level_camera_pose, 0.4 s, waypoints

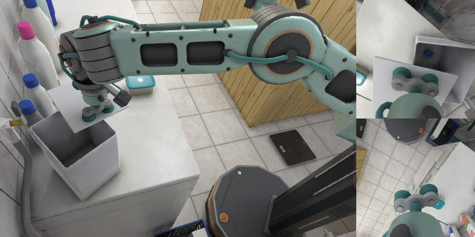R 267 337 605, 0 100 0, -45 0 -89, 40. L -124 463 352, 0 100 1, -76 1 -65, 0. Camera 698, 12 78 61, 99 -15 0
R567584401500600500455500411040 L469616338500600501424501435000

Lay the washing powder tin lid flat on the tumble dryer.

R567584402 L498614348500600501409501459000
